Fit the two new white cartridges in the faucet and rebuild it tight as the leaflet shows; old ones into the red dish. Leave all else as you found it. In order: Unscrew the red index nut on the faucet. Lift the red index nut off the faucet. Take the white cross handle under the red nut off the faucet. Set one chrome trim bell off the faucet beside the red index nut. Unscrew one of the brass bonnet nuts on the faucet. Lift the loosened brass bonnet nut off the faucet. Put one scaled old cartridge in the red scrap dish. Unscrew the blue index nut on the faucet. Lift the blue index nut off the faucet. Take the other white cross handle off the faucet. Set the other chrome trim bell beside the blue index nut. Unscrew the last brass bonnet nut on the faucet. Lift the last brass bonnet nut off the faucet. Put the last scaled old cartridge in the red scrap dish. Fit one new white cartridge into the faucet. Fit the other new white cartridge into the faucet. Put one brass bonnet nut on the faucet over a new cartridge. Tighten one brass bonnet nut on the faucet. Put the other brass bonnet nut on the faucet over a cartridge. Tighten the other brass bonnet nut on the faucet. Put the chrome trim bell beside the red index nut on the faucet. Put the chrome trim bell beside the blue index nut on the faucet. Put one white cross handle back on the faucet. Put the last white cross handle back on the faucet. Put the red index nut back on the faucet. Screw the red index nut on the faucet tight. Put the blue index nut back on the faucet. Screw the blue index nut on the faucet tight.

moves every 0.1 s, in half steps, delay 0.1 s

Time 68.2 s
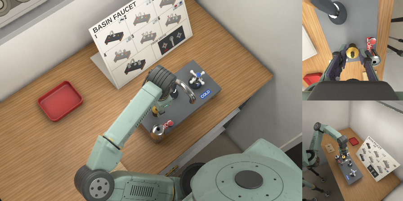C567 R521800367500600500551500414034e473754291

R500458500500502500500
R499442503500506500500
R498442510500518500500
R493458536500550500500
R488482565500580500500e483536587
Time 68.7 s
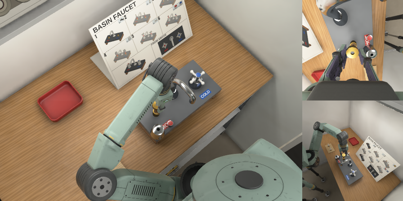C567 R520788370500600500537500407034e475752295

R485518577500598500500e475562599
R485550568501602502500
R490574546501604502500e482558546
R495582527501604502500e487538515
R498566510503590501500e491520495
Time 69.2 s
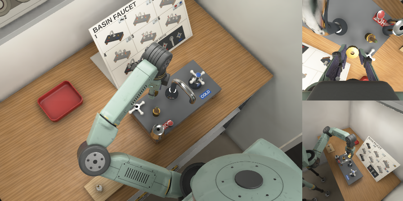C567 R518800384500600499451499413034e470766313

R499546503502574499500e491522495
R500532500502544499500e491526500
R500526500500520500500
R500516500
hold
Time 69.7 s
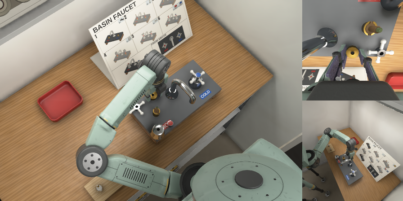C567 R517809385500600500424500436034e468771312

hold
R502502499500500500510
hold
hold
hold
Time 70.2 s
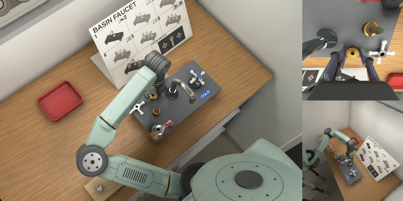C567 R518809384500600500423500436044e468771312

R500496500
R498476496500504500500
R501454488500510500500
R505436463500518500500e508462470
R511432438500526500500e511452447
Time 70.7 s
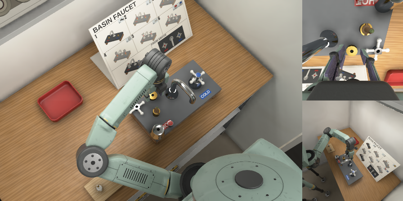C567 R518801381500600500419500441044e469767310

R514442425500532500500e505470443
R513466432499530498500
R507502457499520498500
R501526484
R501526497
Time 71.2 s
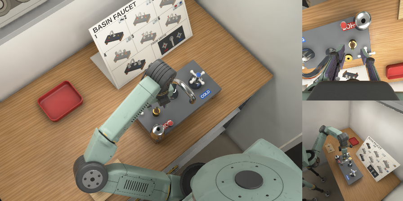C567 R520796368500600501409500458044e469765300

hold
hold
R500500500
R500500500498500501463
hold
R500500500500500500500
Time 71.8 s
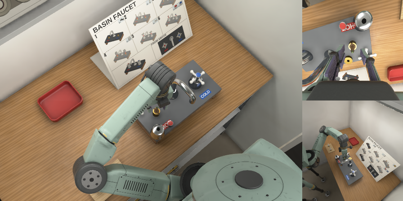C567 R520797368500600500409500458042e469766301

hold
hold
hold
hold
hold
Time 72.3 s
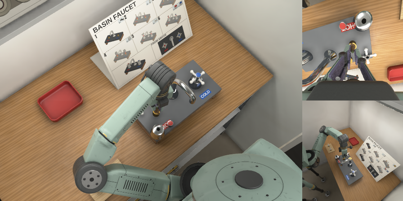C567 R520797368500600500409500458009e468766300

R500496500
R500478500
R496456502500502500500
R479442503500518500500e513468490
R455444503500538500500e510474484
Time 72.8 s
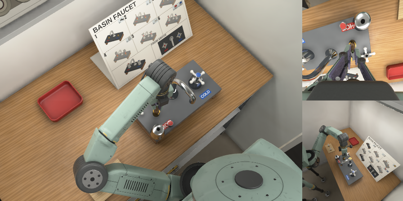C567 R520791368500600500409500459009e470762300

R422464507500554500500e505486469
R399486509500562500500e504492461
R388502510500566500500e503494459
R385506509501570502500e500500467
R384512512501570502500e497506479
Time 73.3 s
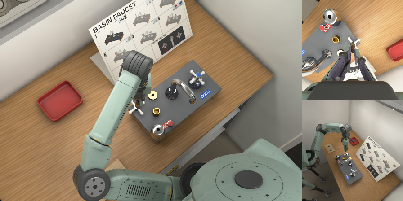C567 R497785371501600500400501509009e471760292

R384514512501568502500e499506483
R384518512501568502500e495512494
R385518509501568502500e497508499
R388520510501568502500e494514507
R386520511501568502500e497508512
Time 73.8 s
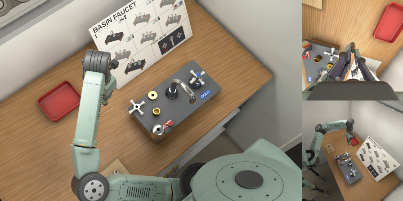C567 R468789374501600499423501563009e470763291

R389522512501568502500e496506520
R389524512502568504500e493514528
R387528513502570504500e490524535
R389534512501570502500
R395538511501568502500
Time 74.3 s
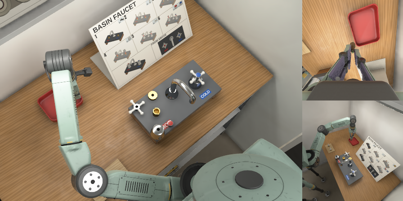C567 R440795377501600500472501596009e468767299

R403544509502568504500
R434546509502558504500
R463540506499546503500e501512511
R486524504499528503500
hold
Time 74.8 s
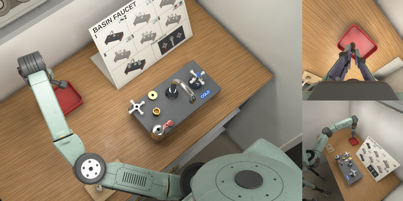C567 R422805378501600499522500597009e467771306

hold
hold
R501516497
R501532493
R500540491
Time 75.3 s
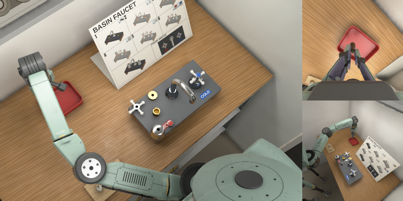C567 R422807378500600499524501597009e466773304

R500534496
R501530497
R500526500502500499500
R500516500
hold
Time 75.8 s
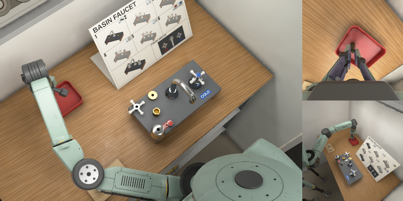C567 R422816377500600500524500597009e465777301

hold
R500502500500500500524
hold
R500500500
hold
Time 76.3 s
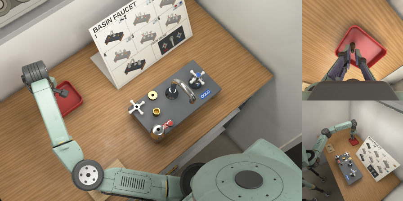C567 R422816377500600500524500597019e465777301

hold
hold
R503488501500504500500
R508466503500512500500
R530448508500522500500
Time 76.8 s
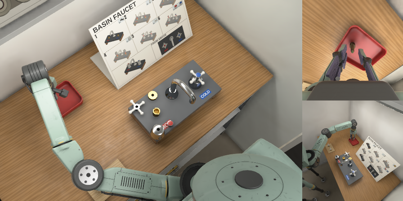C567 R422814377500600500526500597033e465775301

R563444517500534500500
R590450527500542500500
R600458531500544500500e513460494
R605466531500542500500e514458496
R606472530500542500500
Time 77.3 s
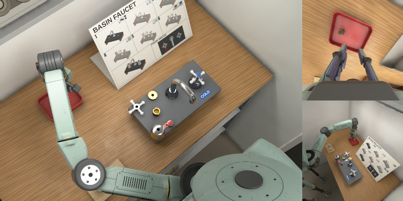C567 R441802383499600500555500583033e468767300

R606478530499544498500
R609480531499544498500
R608478529499542498500
R610478529499542498500
R611478526499544498500
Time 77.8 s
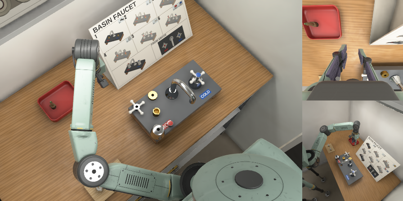C567 R469796390499600500582501557033e470763305

R612480523499544498500
R609480520499544498500
R610478520499544498500
R612478519499544498500
R614478518501544497500e520482548
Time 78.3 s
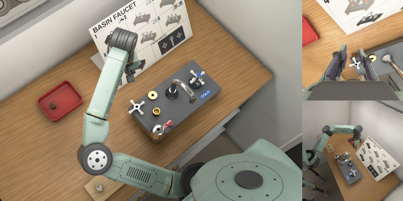C567 R497790395499600500598501522033e473761316

R612480514502544499500
R613478512500544500500
R611480511499542498500e526500565
R612480510499542498500e530502570
R612482508499542498500e535496567
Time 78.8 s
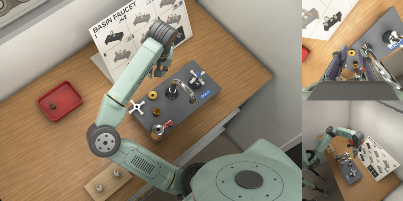C567 R526785398500600500599500483033e480758331

R613484507500544500500
R614492509500544500500
R610504509499542498500
R588516506501540497500
R556528503501536497500
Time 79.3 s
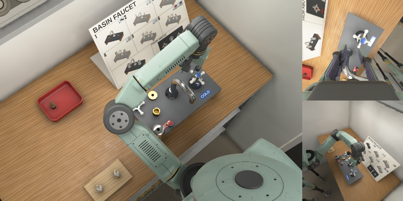C567 R555783399500600499585500447033e492757347

R525528502502526499500
R510518502
hold
R500500500
hold
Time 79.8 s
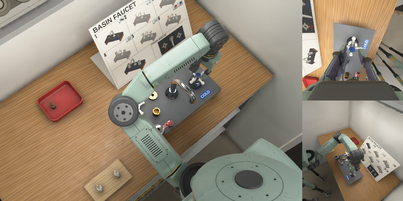C567 R560787400500600501576501435033e492759350

hold
hold
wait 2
R498512501
R498526501
R498532501
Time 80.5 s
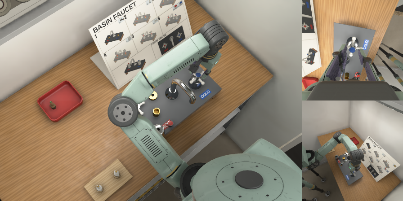C567 R560790400500600501576500435033e492761350

R499528498
R499516498
hold
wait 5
R500500500500500500478
R501500502500496500500
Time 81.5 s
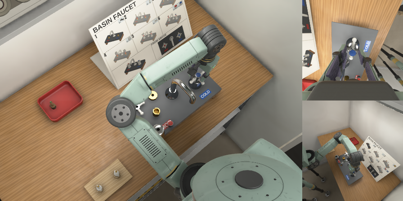C567 R560794400500600501576500435033e490763350

R501500502500484500500
R500500500500466500500e501480488
R498500501500434500500
R498500501500406500500
R498500501500390500500e504474485
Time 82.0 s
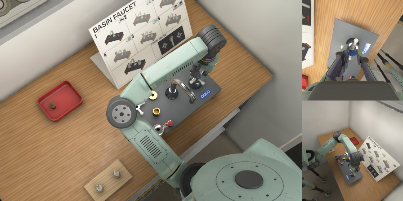C567 R560794400500600500593500463021e491757346

R498500501500386500500e502486490
R498500501500388500500e501498497
R498500501500388500500e500502500
R498500501500388500500e502498499
R498500501500390500500e498502501
